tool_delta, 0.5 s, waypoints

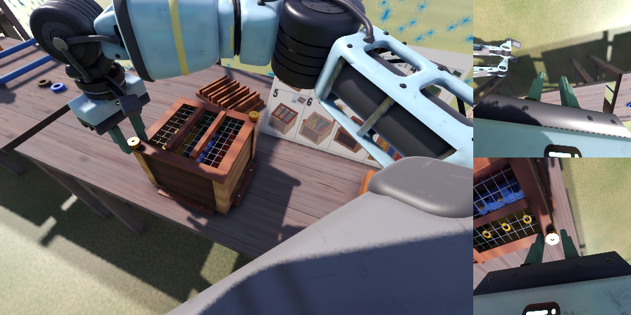R -213 317 296, -2 100 -2, -50 -2 -87, 33. L -504 166 44, 1 100 1, -67 0 75, 30. Base. Head -29 52. Camera 481, 0 78 62, 100 0 0

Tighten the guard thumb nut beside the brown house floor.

R500500501500500490500 L500500500 B499500500 E500500
